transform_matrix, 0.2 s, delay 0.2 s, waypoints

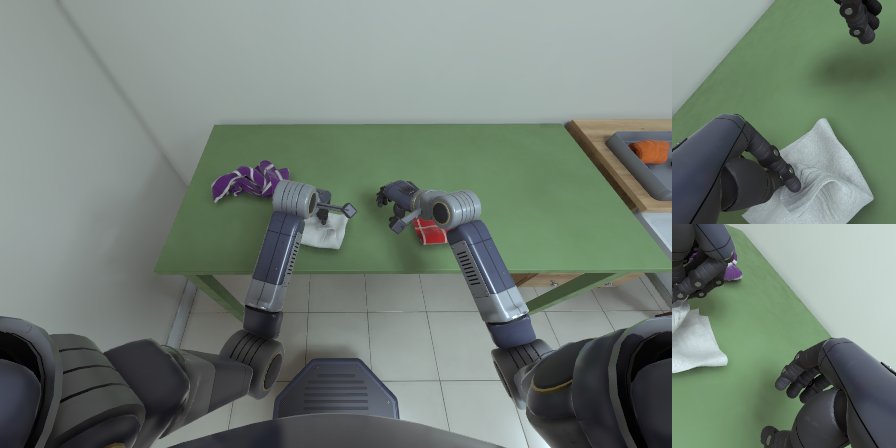R 532 -142 917, 19 10 -98, 87 46 21, 37, tips 15 20 124, 21 73 126, 4 73 126, -12 74 122, -28 75 109. L 516 37 894, -4 1 -100, -97 23 4, 0, tips 9 -58 120, 20 -43 123, 4 -69 125, -13 -53 122, -27 -55 109. Base. Head 0 56. Camera 105 -1 1490, 56 0 -83, 0 -100 0
right matrix: -0.465 0.865 0.187 0.532 0.885 0.455 0.096 -0.142 -0.003 0.210 -0.978 0.917; gripper: 0.037; thumb: 0.015 0.020 0.124; index: 0.021 0.073 0.126; middle: 0.004 0.073 0.126; ring: -0.012 0.074 0.122; little: -0.028 0.075 0.109
left matrix: -0.230 -0.972 -0.044 0.516 -0.973 0.230 0.008 0.037 0.003 0.044 -0.999 0.894; gripper: 0.000; thumb: 0.009 -0.058 0.120; index: 0.020 -0.043 0.123; middle: 0.004 -0.069 0.125; ring: -0.013 -0.053 0.122; little: -0.027 -0.055 0.109
base: 0.000 0.000 0.000
head: -0.001 0.978

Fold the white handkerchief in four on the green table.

right matrix: -0.466 0.865 0.187 0.532 0.885 0.456 0.095 -0.141 -0.003 0.210 -0.978 0.918; little: -0.028 0.076 0.109
left matrix: -0.232 -0.955 -0.183 0.547 -0.973 0.228 0.043 0.031 0.000 0.188 -0.982 0.872; thumb: 0.019 -0.079 0.107; index: 0.019 -0.031 0.116; middle: 0.004 -0.060 0.122; ring: -0.013 -0.053 0.121
base: 0.000 -0.001 0.000
